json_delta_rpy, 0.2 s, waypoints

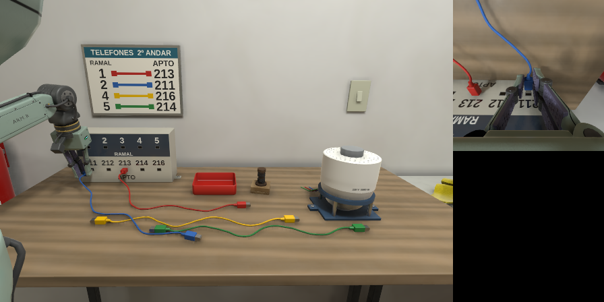R 805 311 65, 24 3 -97, -15 99 0, 16. Base. Camera 134 -243 362, 95 12 -29, 13 -99 1

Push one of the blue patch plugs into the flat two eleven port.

{"arm": {"position": {"x": 6.3, "y": 1.0, "z": 0.0}, "grip": 0.00}}
